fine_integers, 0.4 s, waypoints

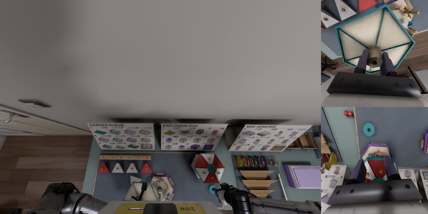R 22 -337 214, 0 0 -100, -25 97 0, 48. L -22 108 258, 0 0 -100, -51 -86 0, 33. Base. Head 0 69. Camera 216 0 995, 36 0 -93, 0 -100 0
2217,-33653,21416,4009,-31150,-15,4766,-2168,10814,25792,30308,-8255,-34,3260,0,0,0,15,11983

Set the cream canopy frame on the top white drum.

2235,-33656,21431,4011,-31151,-30,4766,-1807,550,25642,30300,-8244,-27,0,-1,-23,2,7,11984
